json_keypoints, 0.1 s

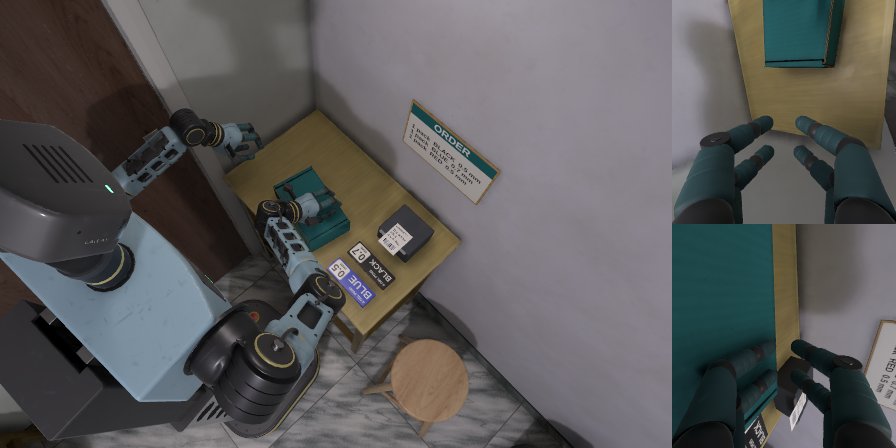R 510 1 97, 80 -27 -54, 51 -17 84, 14, tips 19 -16 131, 19 15 131, -19 15 131, -19 -16 131. L 471 256 190, 55 -19 -81, -77 26 -58, 22, tips 19 19 131, 19 -19 131, -19 -19 131, -19 19 131. Base. Camera 116 -340 1161, 30 25 -92, 63 -78 0
{"right": {"points": [414.1, 33.1, 162.1, 500.8, 3.6, 82.6, 518.4, -2.3, 111.6], "thumb": [18.7, -15.6, 130.9], "index": [18.6, 15.1, 131.3], "middle": [-18.6, 14.9, 131.0], "ring": [-18.6, -15.5, 130.9]}, "left": {"points": [405.1, 278.7, 287.9, 454.9, 261.4, 178.1, 487.1, 250.7, 202.3], "thumb": [18.7, 19.2, 130.7], "index": [18.6, -18.7, 130.8], "middle": [-18.6, -18.7, 130.8], "ring": [-18.6, 18.9, 131.1]}, "base": [0.0, 0.0, 0.000]}

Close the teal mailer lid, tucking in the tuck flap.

{"right": {"points": [410.9, 11.3, 174.4, 489.2, -14.5, 82.3, 521.3, -24.4, 131.6], "thumb": [18.6, -37.0, 132.9], "index": [18.6, 19.1, 131.3], "middle": [-18.6, 18.9, 131.0], "ring": [-18.6, -36.9, 132.9]}, "left": {"points": [407.3, 280.2, 286.6, 457.0, 262.8, 176.8, 489.2, 252.1, 201.0], "thumb": [18.7, 20.0, 130.7], "index": [18.6, -18.6, 130.8], "middle": [-18.6, -18.8, 130.8], "ring": [-18.6, 19.0, 131.0]}, "base": [-0.2, 0.0, 0.000]}
